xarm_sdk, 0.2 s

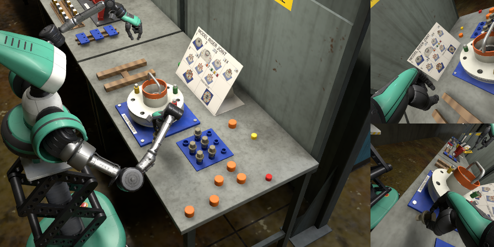R 468 -128 929, -13 0 -99, 3 100 0, 10, tips 16 30 124, 16 65 125, 6 45 63, -10 43 56, -22 42 51. L 589 363 1115, 1 0 -100, -89 45 0, 5, tips 15 -33 124, 15 -61 125, 7 -43 74, -10 -40 66, -22 -39 60. Base. Camera -23 -1310 2220, 34 63 -70, 88 -48 -1
right.set_servo_cartesian([468.3, -128.0, 928.7, 180.0, -7.2, 178.3])
right.set_gripper_position(90)
right.move_thumb(15.5, 29.9, 124.0)
right.move_index(15.7, 65.4, 125.1)
right.move_middle(6.4, 44.6, 63.2)
right.move_ring(-9.9, 42.6, 56.3)
right.move_little(-22.2, 41.9, 50.6)
left.set_servo_cartesian([589.3, 363.3, 1115.4, -179.9, 0.4, -116.9])
left.set_gripper_position(41)
left.move_thumb(15.1, -32.5, 124.4)
left.move_index(15.4, -61.2, 125.5)
left.move_middle(6.5, -43.2, 74.0)
left.move_ring(-9.9, -40.1, 65.8)
left.move_little(-21.5, -39.1, 59.6)
base.move(0.0, 0.0, 0.0)

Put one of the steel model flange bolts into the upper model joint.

right.set_servo_cartesian([467.3, -107.2, 980.3, 179.9, -6.3, 177.3])
right.set_gripper_position(0)
right.move_thumb(16.8, 46.3, 119.1)
right.move_index(18.0, 49.3, 119.9)
right.move_ring(-10.1, 42.4, 56.5)
right.move_little(-21.9, 41.9, 50.5)
left.set_servo_cartesian([589.0, 363.6, 1115.6, -179.8, 0.4, -116.9])
left.set_gripper_position(46)
left.move_thumb(14.4, -32.0, 124.5)
left.move_index(15.0, -61.5, 125.5)
left.move_middle(6.5, -43.1, 73.7)
left.move_ring(-9.9, -40.1, 65.9)
left.move_little(-21.4, -39.1, 59.3)
base.move(0.2, 0.1, 0.0)
